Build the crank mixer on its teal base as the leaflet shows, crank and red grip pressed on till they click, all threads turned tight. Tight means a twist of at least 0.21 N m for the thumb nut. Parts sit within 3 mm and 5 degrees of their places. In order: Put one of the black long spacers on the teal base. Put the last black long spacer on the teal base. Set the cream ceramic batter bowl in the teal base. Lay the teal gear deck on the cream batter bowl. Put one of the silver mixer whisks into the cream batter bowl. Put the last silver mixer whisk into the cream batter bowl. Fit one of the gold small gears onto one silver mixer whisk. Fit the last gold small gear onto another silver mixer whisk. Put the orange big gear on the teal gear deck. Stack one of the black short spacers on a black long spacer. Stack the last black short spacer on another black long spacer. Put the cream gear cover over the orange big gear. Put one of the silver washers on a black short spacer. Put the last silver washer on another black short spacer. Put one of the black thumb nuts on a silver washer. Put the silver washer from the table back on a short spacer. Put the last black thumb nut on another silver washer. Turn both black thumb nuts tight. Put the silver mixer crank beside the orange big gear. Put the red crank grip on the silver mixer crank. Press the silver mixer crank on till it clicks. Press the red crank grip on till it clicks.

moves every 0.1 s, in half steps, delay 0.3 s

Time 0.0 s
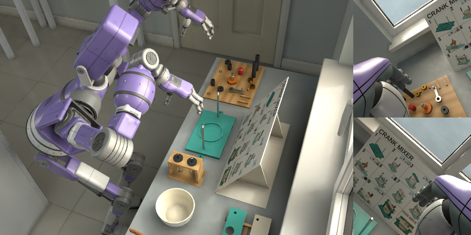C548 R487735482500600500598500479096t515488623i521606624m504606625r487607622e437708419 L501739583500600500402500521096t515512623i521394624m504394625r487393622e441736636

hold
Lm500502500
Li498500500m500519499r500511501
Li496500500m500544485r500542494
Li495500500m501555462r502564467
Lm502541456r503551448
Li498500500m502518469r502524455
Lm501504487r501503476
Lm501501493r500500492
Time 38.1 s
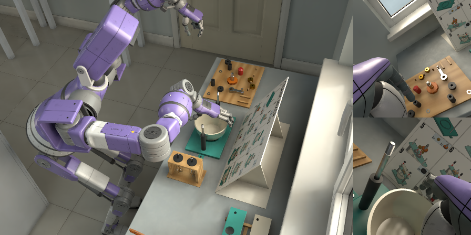C548 R511796514500600504599500487096t515464606i521630607m504630608r487629606e463737444 L499753606500600500404500529018t515476624i515430625m506457574r490460566e418741642

R500460500
R500462500
R500478500
hold
hold
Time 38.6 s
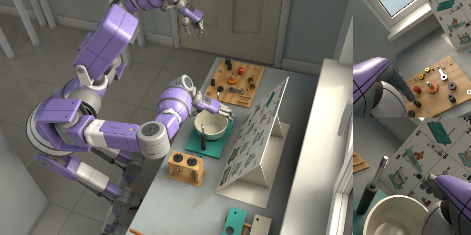C548 R511790514500600504599500487096t515464606i522630607m504631608r487630605e463733444 L499753606500600500404500529018t515476624i515430625m506457574r490460566e417740642

hold
Rt500501501i500499501
Rt500505506i500494507m500496504r500491505
Rt502512511i502487512m501489510r500457510
Rt502518514i502481515m502483514r501420488
Rt502519511i502481511m502480513r502424465
Rm501485508r505456457
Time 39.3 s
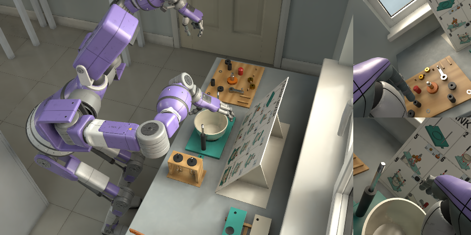C548 R511788514500600504599500487096t515466609i522627611m504629610r487625608e463732444 L499753606500600500404500529018t515476624i515430625m506457574r490460566e417740642

Rt498507503
Rt498502501
Rr500499494
Rr500500495
hold
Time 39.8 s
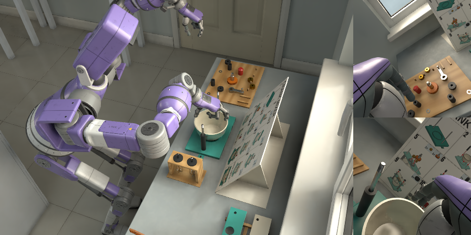C548 R511788514500600504599500487096t516488623i524606624m506607625r490540571e463732444 L499753606500600500404500529018t515476624i515430625m506457574r490460566e417740642

R501486498
R499460497
R496442479500502500500t500505501i500490501m500494500
R488442445500504500500t500511501i500484501m500488500
R480460416500506500500t500511501i500485501m500488500e460480428
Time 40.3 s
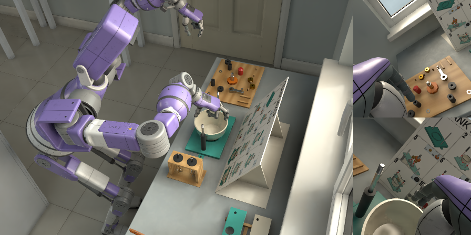C548 R511786514500600504599500487096t515487623i524606624m506606625r490540566e463732443 L499754606500600500404500529018t515476624i515430625m506457574r490460566e417740642

R475484397500508500500t500512500i500494500m500488500e451492415
R475500388500508500500t500504500i500497500m500495500e440500409
R475504386500506500500t500506500i500498500m500495500e434506413
R478504390499506502500t500509500i500495500m500496500r500500499e431508420
R482506387499508502500t500503500i500499500m500498500r499500500
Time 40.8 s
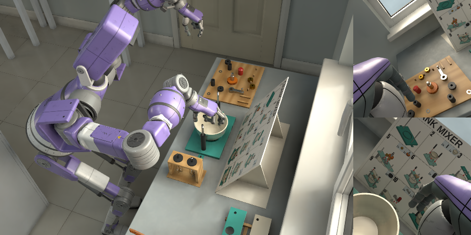C548 R507776495501600504598500482073t515502624i524590625m506591625r490540566e455726430 L499754606500600500404500529018t515476624i515430625m506457574r490460566e418740642

R490506388499508502500
R497506386497508501500r500500501
R503504387497506501500
R510504385498506499500e434512460
R517504386500506500500e445506471
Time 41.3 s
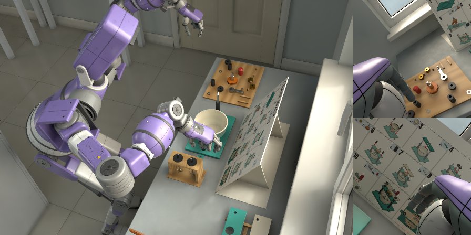C548 R503777469501600504597500477065t515507624i524587625m506588625r490540566e437730409 L499753606500600500404500529018t515476624i515430625m506457574r490460566e418740642

R524502389497508501500
R529502387497508501500
R530504389498506499500
R532504390498506499500
R533504393497506501500
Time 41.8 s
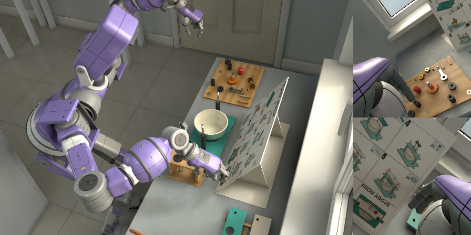C548 R507778436500600502595501470067t515506624i524587625m506588625r490540566e421733399 L499753606500600500404500529018t515476624i515430625m506457574r490460566e418740642

R534506391497506501500e504504500
R532512394498506499500e510504502
R527534407496506498500e509510504
R520568430e512522503
R513582458
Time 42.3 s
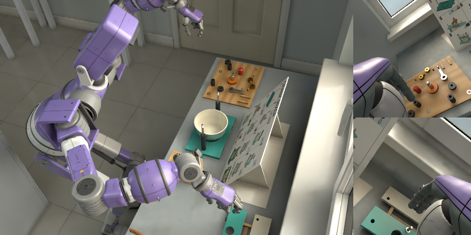C548 R515779410499600502594501466067t515506624i524587625m506588625r490540566e419736398 L499753606500600500404500529018t515476624i515430625m506457574r490460566e418740642

R506574485
R503546499
R499522502
hold
hold
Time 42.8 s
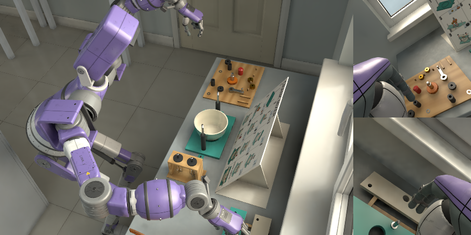C548 R520796394500600500593500463067t515506624i524587625m506588625r490540566e422741399 L499753606500600500404500529018t515476624i515430625m506457574r490460566e418741642

R500500500
R500510504
R504530512
R505544515
R503546508
R501542503
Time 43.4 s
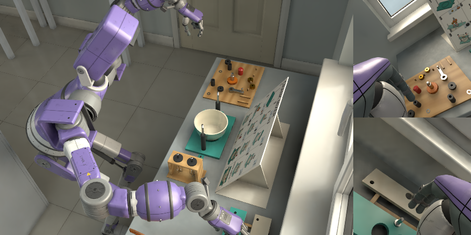C548 R520799395500600500593500463067t515506624i524587625m506588625r490540566e422742399 L499753606500600500404500529018t515476624i515430625m506457574r490460566e418741642

R500538500
R500528500t500506500i500494500m500495500
R500514500
Ri500494500m500495500
R500500500t500505500i500499500m500495500
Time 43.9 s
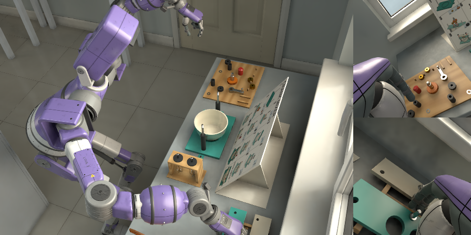C548 R520810396500600500593500463067t515506624i524587625m506588625r490540566e424747399 L499753606500600500404500529018t515476624i515430625m506457574r490460566e418741642

Rt500499500m500495500
Rt500503500i500498500m500499500
Rt500512499i499494500m500496499r500500498
Rt501521497i499490499m500492498r500500497
Rt501523497i499489499m500490498
Rt502523497i499488499m500489498r500500497
Ri499487499m500488498r500500497
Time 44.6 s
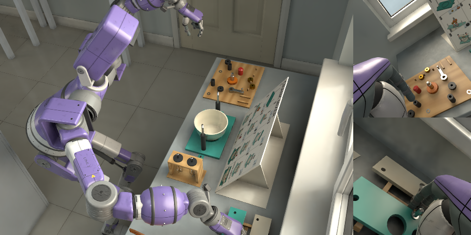C548 R520811396500600500593500463055t515511624i524581625m506581625r490540565e424747400 L499753606500600500404500529018t515476624i515430625m506457574r490460566e418741642

R500486500
R500460500r500500497e494478498
R500426500
R500398500
R497386503t501524496i499488498r500501497
R494382508
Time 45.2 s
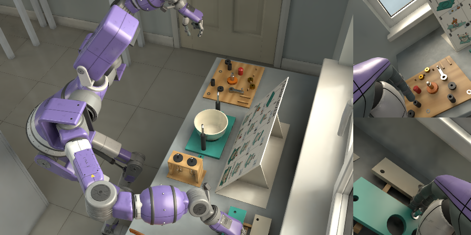C548 R520808396500600500593500463053t515512624i524580626m507581625r490540561e423746399 L499753606500600500404500529018t515476624i515430625m506457574r490460566e418741642

R486388518e491458501 Le500500500
R476394533i499489499m499489498r500501499e486458498
R461410553e478466495
R448430569e471476492
R439454581e469484492
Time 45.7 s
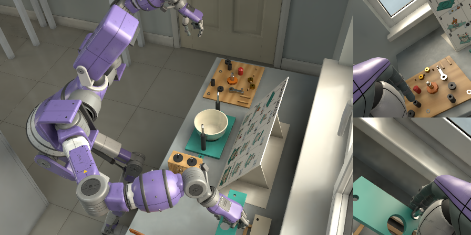C548 R519780398500600500593500463053t515512624i524580625m507581625r490541557e421736399 L499754606500600500404500529018t515476624i515430625m506457574r490460566e418741642

R435474590e471488492
R435490595
R441496597502502501500
R449500604
R463500612
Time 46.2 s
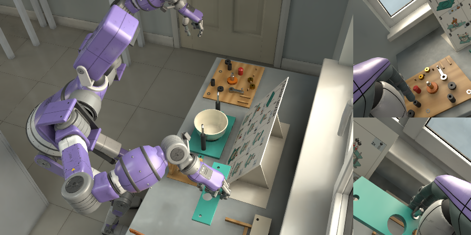C548 R505764416501600499593499463054t515512624i524581626m506581626r490542556e413730397 L499754606500600500404500529018t515476624i515430625m506457574r490460566e418741642

R479500615e554472526
R496502615e569466537
R512502613e582466549
R526500610e590470561
R536500612e593472573
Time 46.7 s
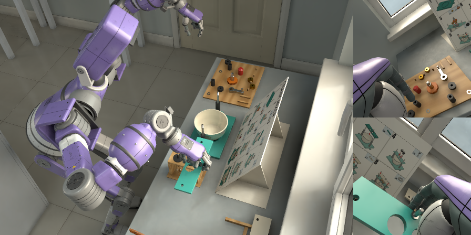C548 R493763443501600500593499462053t515512624i524581626m506581626r490542556e418727399 L499753606500600500404500529018t515476624i515430625m506457574r490460566e418741642

R543500606e588480579
R547500606500502500500e584482586
R549498602e574486589
R548500604e566490592
R546500603e556492594
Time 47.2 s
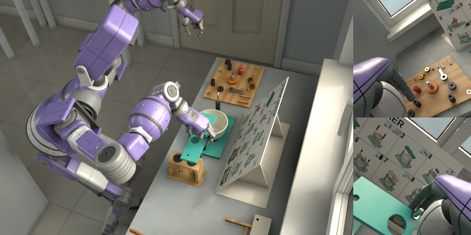C548 R500763473500600500593500462053t515512624i524581626m506581626r490542556e440719416 L499754606500600500404500529018t515476624i515430625m506457574r490460566e418741642

R539510585
R524528553
R510532519
R503518503
hold
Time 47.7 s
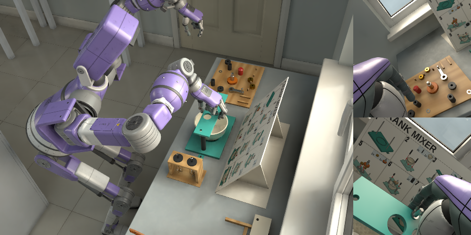C548 R512764499499600499592500461053t515512624i524581626m506581626r490542556e457717440 L499753606500600500404500529018t515476624i515430625m506457574r490460566e418741642

R500498500
hold
R501500509
R499500523
R499502539
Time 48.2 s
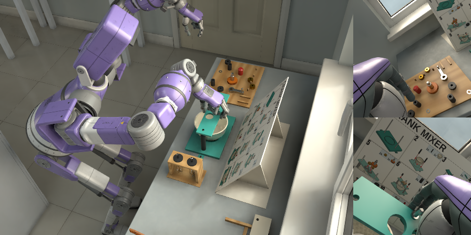C548 R514769502500600500592500461053t515512624i524581626m506581626r490542556e459719442 L499753606500600500404500529018t515476624i515430625m506457574r490460566e418741642

R499504545
R499508540499500497500
R499510530
R499512517e505502515
R500510506e500498504
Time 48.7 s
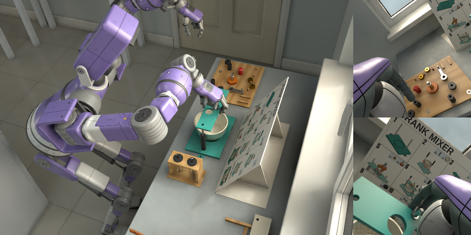C548 R513769509500600500592500461053t515512624i524581626m506581626r490542556e461720448 L499754606500600500404500529018t515476624i515430625m506457574r490460566e418741642

R500508500
R501504498
R501502498
R498502499
R497502501
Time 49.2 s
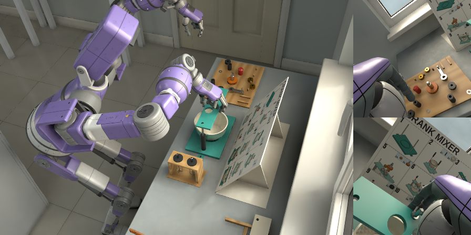C548 R513772512501600499592499461053t515512624i524581626m506581626r490542556e462720452 L499753606500600500404500529018t515476624i515430625m506457574r490460566e418741642

hold
hold
hold
R500506500
R502512501
R500516500
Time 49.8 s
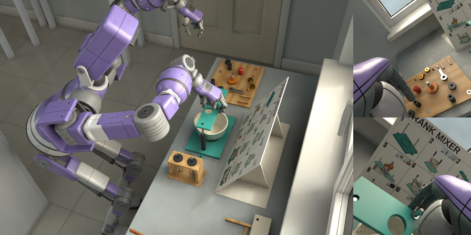C548 R513773512501600499592499461053t515512624i524581626m506581626r490542556e462721451 L499753606500600500404500529018t515476624i515430625m506457574r490460566e418741642

R500514500
R501508498
R503504499
R500502500
R497502501
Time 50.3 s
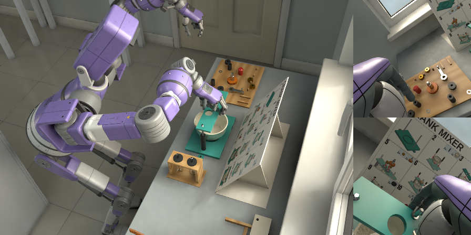C548 R513776512501600499592499461053t515512624i524581626m506581626r490542556e463722451 L499753606500600500404500529018t515476624i515430625m506457574r490460566e418741642

hold
R500500500
hold
hold
hold
R500510500
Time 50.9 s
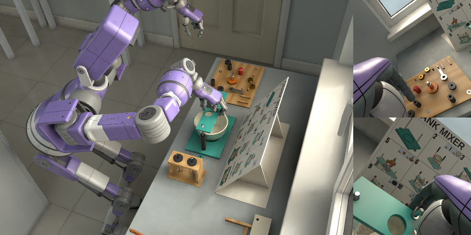C548 R513777512501600499592499461053t515512624i524581626m506581626r490542556e463723451 L499753606500600500404500529018t515476624i515430625m506457574r490460566e418741642

R500524500
R500532500
R500530500
R498530499e503512499
R498528499e502508501
R498522499
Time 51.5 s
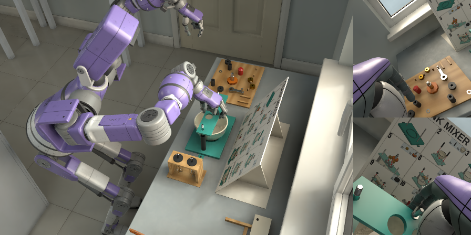C548 R513782512501600499592499461053t515512624i524581626m506581626r490542556e464725451 L499754606500600500404500529018t515476624i515430625m506457574r490460566e418741642

R498514499
R500506500
hold
hold
hold
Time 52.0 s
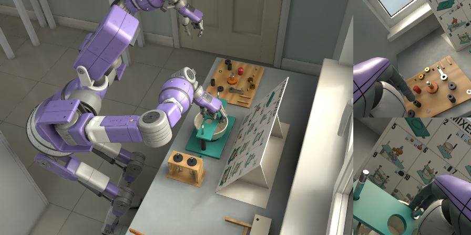C548 R513788512501600499592499461053t515512624i524581626m506581626r490542556e464728451 L499754606500600500404500529018t515476624i515430625m506457574r490460566e418741642

Rt501512499i500494500m500494499
Rt501500500i500499500m500499500
Rt500499500i500501500m500501500
Rt500499500i500502500m500502500
Rt500499500i500502500m500502500
Rt500498500i500503500m500503500
Rt500497500i500503500m500503500
Rr500499503
R500488500t500496500i500504500m500504500r500499505 L499502487t500495500i500504500
R500464500r500499505 L498504462
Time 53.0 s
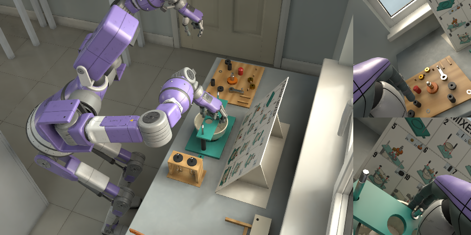C548 R513788512501600499592499461059t515509624i524584626m506584626r490542556e464728451 L499753606500600500404500529018t515476624i515430625m506457574r490460566e418741642

R500434500t500498500r500499506 L496506436t500495500i500504500
R499408497r500499505e487454499 L495508412500502500500t500497500i500504500
R491412479499498502500e479450478 L495510396i500502500
R474434446499496502500e469460444 L493512389500504500500t500493498i500507498m500500499r500500498
R459464421502494501500r500500501 L493510391t500500499i499500500m500500501r500500501
